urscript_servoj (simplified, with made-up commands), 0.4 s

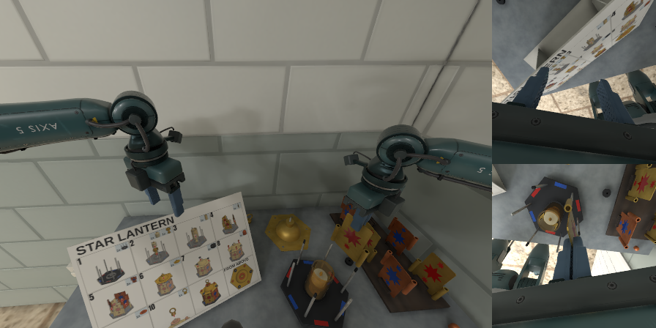R joints 106 70 -99 122 -82 92 31, 370 -293 280, 0 0 -100, 35 -94 0, 1. L joints 113 42 -100 110 -72 90 -145, 414 158 334, 0 1 -100, -52 -85 -1, 68. Torso joints 488. Base. Camera 119 -6 618, 85 -6 -53, -7 -100 0
right: servoj([1.8469, 1.2292, -1.7291, 2.1314, -1.4362, 1.6128, 0.5403])
right: rq_move(252)
left: servoj([1.9760, 0.7367, -1.7436, 1.9169, -1.2612, 1.5740, -2.5379])
left: rq_move(97)
set_torso([0.488])
set_base([0.000, 0.000, 0.0000])

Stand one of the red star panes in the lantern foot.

right: servoj([1.8294, 1.2427, -1.7371, 2.1309, -1.4540, 1.5951, 0.5371])
right: rq_move(254)
set_base([0.000, 0.000, -0.0001])
